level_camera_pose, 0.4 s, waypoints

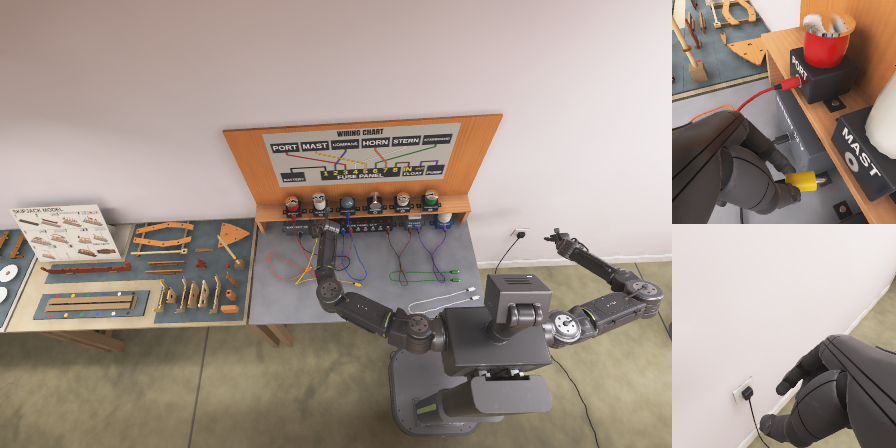R 855 1441 727, -33 81 48, 91 14 39, 12, tips 13 22 105, 13 57 106, 5 36 62, -9 33 56, -18 33 50. L -162 1379 785, 22 81 55, 96 -26 1, 1, tips 9 -29 105, 13 -49 107, 5 -38 52, -8 -36 47, -18 -35 43. Base. Camera 1538, -6 87 50, 100 6 0
R714860432467581548591514539012t500500500i500500500m500500500r500500500l500500500 L459845446522581555596474501001t500500500i500500500m500500500r500500500l500500500 B500500500

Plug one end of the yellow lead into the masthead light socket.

R714860431467581548591514539012 L459845451520581555597474502000t508477491i504523490l500500501 B500500499
